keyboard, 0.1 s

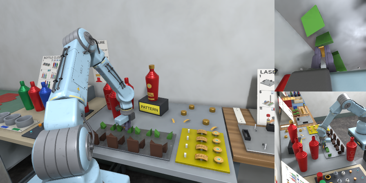R -86 487 787, 0 100 0, -62 0 -79, 10. Base. Camera 500, -3 34 94, 100 8 0

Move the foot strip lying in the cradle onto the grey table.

> d1 r6 e1 x4
